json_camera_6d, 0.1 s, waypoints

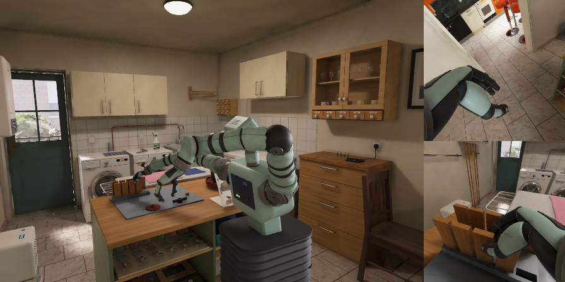R -541 284 1764, -55 79 -28, -56 -10 82, 22, tips 13 22 104, 17 57 105, 3 57 105. L -159 196 906, -3 92 39, 83 -19 53, 30, tips 12 -18 104, 18 -60 105, 3 -61 105. Base. Camera 1474, -1 -99 -12
{"right": {"position": [-0.541, 0.284, 1.764], "rotation": [-0.620, -0.611, -0.492, -0.557, -0.099, 0.824], "gripper": 0.022, "thumb": [0.013, 0.022, 0.104], "index": [0.017, 0.057, 0.105], "middle": [0.003, 0.057, 0.105]}, "left": {"position": [-0.159, 0.196, 0.906], "rotation": [-0.560, -0.343, 0.755, 0.828, -0.194, 0.526], "gripper": 0.030, "thumb": [0.012, -0.018, 0.104], "index": [0.018, -0.060, 0.105], "middle": [0.003, -0.061, 0.105]}, "base": [0.000, 0.000, 0.000]}

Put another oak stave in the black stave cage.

{"right": {"position": [-0.541, 0.284, 1.764], "rotation": [-0.621, -0.610, -0.493, -0.557, -0.099, 0.825], "gripper": 0.012, "thumb": [0.013, 0.026, 0.104], "index": [0.017, 0.052, 0.105], "middle": [0.003, 0.052, 0.105]}, "left": {"position": [-0.159, 0.196, 0.907], "rotation": [-0.560, -0.343, 0.754, 0.828, -0.194, 0.526], "gripper": 0.029, "thumb": [0.012, -0.019, 0.104], "index": [0.018, -0.060, 0.105], "middle": [0.003, -0.061, 0.105]}, "base": [0.000, 0.000, 0.000]}
